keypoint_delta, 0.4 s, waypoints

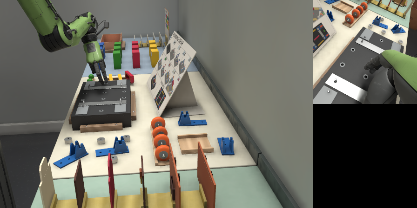R -233 441 1372, 20 94 26, 12 24 -96, 96, tips 15 -12 123, 23 106 124, 6 106 126, -10 40 66. Base. Camera 566, -1 39 92, 100 3 0

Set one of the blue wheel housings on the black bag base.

R528496474519502476518487531t500520502i500482501m500482500r500500500 B500500500
